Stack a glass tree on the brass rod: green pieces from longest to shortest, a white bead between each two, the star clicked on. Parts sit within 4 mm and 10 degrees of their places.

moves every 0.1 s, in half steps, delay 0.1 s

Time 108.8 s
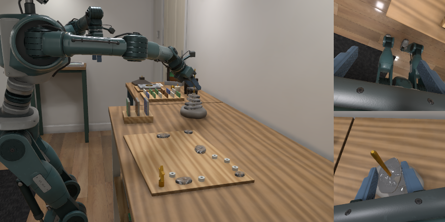C514 R536567610559571539555500417043e474518521 L417539632501600500539500408110e376503693

R500510500
hold
hold
R498502499499500502511
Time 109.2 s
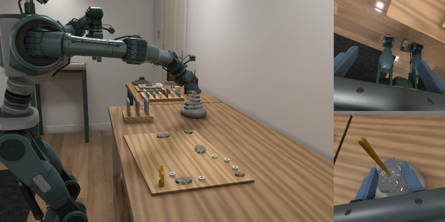C514 R536570610559570539555500417043e474520521 L417539632501600500539500408110e376503693

hold
R500500500
hold
R500496500
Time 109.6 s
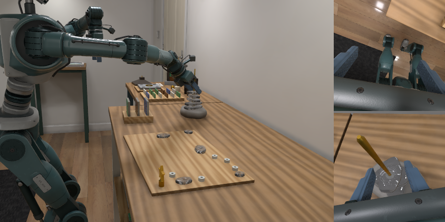C514 R536570610559571539555500417054e474520521 L417539632501600500539500408110e376503693

R496490499
R490482492
R477478478
R466480461500500500472e502480447
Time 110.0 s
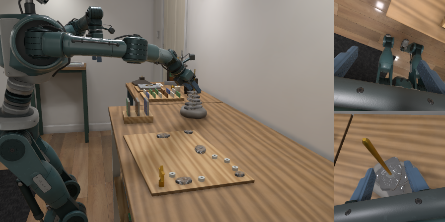C514 R535568610559571539555500417054e474519520 L417539632501600500539500408110e376503693

R474492436e499484431
R487504413e494494413
R501514399e488500407
R507518395
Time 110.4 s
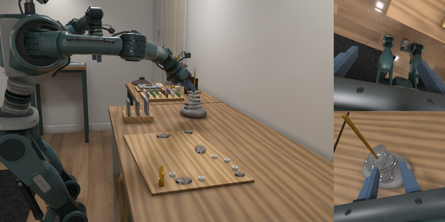C514 R530566597559571539555500417033e473516505 L417539632501600500539500408110e376503693

R509518396
R510518394500502500500
R510520394
R511518397e463498425
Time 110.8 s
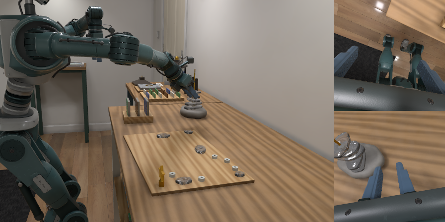C514 R532570574559571539555500416026e468517486 L417539632501600500539500408110e376504693

R509520396e460494428
R509520396
R509520396
R510518394
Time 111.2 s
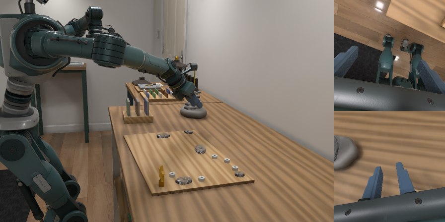C514 R534574552559570539555500416026e460517470 L417539632500600500539500408110e376504693

R510518394
R512518395500502500500
R512518393
R510518394
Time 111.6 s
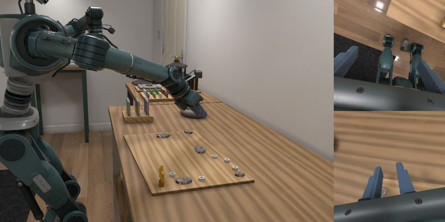C514 R536578529559571539554500416026e450518459 L417539632501600500539500408110e376503693

R510518394
R510518394
R511518397498500499500
R509520396
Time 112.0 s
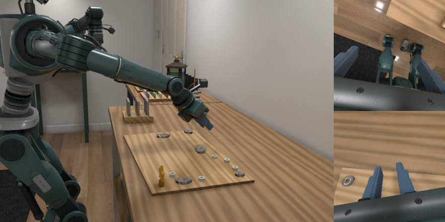C514 R538582506560570539554501416026e442518452 L417539632501600500539500408110e376503693

R509520407
R507522419500502500500
R506522431
R505524439
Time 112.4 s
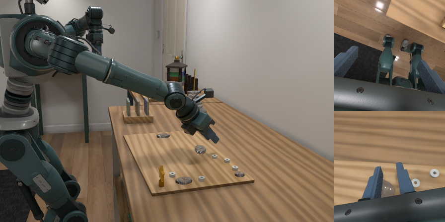C514 R540586486560571538553500415026e439519450 L417539632501600500539500408110e376503693

R505518459
R503514475
R503506488
R500502496
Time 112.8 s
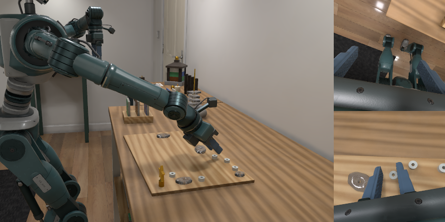C514 R541590476560570538553500415026e439521451 L417539632501600500539500408110e376503693

hold
hold
R500506500
R500514500
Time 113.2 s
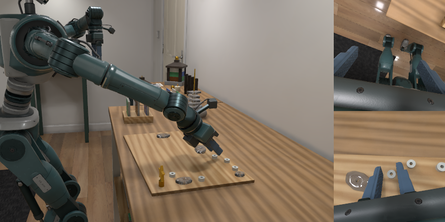C514 R541590476560570538553500415026e439521451 L417539632501600500539500408110e376503693

R500518500
R500516500
R500512500
R500508500
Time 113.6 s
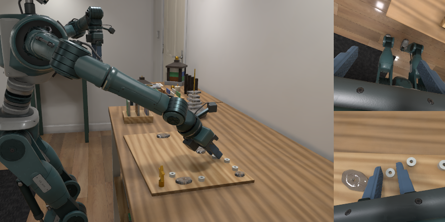C514 R541593476560570538553500415026e440522451 L417539632501600500539500408110e376503693

hold
hold
R500504500499500502474
hold
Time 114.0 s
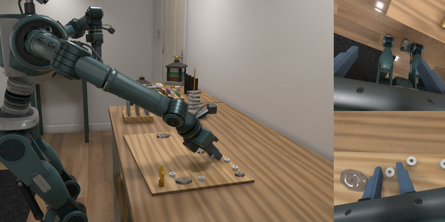C514 R541594476560570538553500415026e441522452 L417539632501600500539500408110e376503693

hold
hold
hold
hold
R500492500
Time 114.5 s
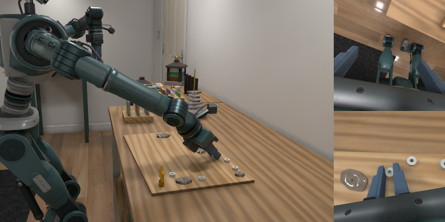C514 R541594476560571538553500415015e441522452 L417539632501600500539500408110e376503693

R501478503
R501456513
R500442528
R498444555501498498500
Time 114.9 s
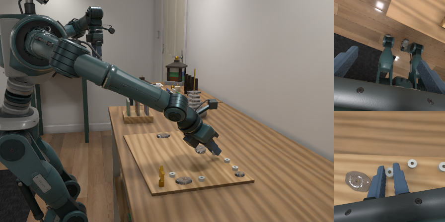C514 R541590477560571538553500415015e439520451 L417539632501600500539500408110e376503693

R497452583
R498456598e509486506 Le501500498
R495454604
R495452604
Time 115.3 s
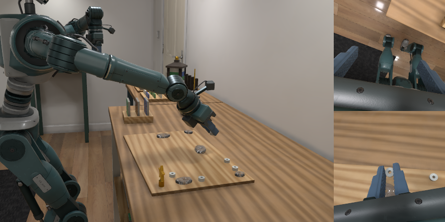C514 R540579492560571538554500416015e439517450 L417539632501600500539500408110e376503693

R495456604
R495456604
R496456602
R495454604500498500500e540484535 Le500500500
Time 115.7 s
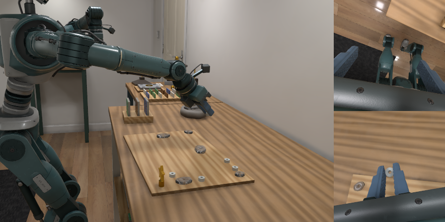C514 R539568517560571538554500416015e446515455 L417539632501600500539500408110e376503693

R495456604
R496456602
R495456604
R496454602
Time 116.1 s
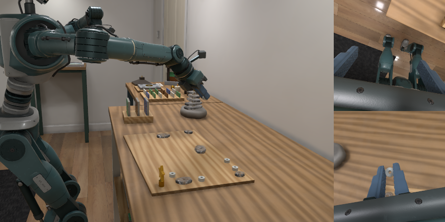C514 R538559537559571538555499416015e453513462 L417539632501600500539500408110e376503693

R494456601e543476560
R494456601
R495454604
R495456604500498500500
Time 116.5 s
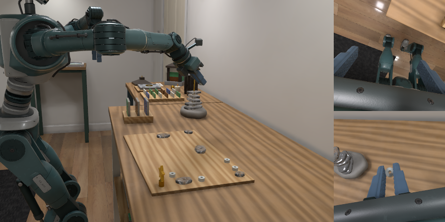C514 R537550558559571538554500416015e463508475 L417539632501600500539500408110e376504693

R495458604
R495462604
R496468608e523476593
R496482606e518480595
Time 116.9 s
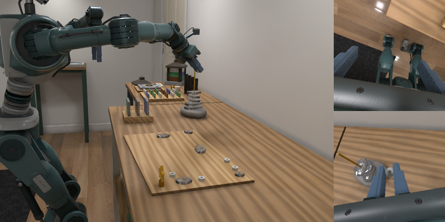C514 R536541581559571539555500417015e470504493 L417539632501600500539500408110e376504693

R495492604
R495502588
R496506565
R498510542
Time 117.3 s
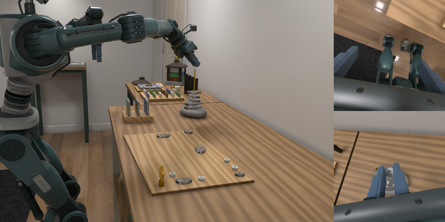C514 R535538603559571538555500417015e473502512 L417539632501600500539500408110e376503693

R498510527
R499508514
hold
hold
